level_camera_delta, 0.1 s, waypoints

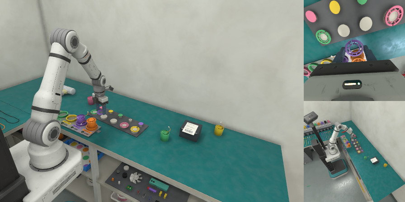R -293 703 1088, 1 100 0, 75 0 -66, 58. Base. Camera 807, 3 48 87, 100 -7 0

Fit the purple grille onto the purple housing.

R418489482500541501490
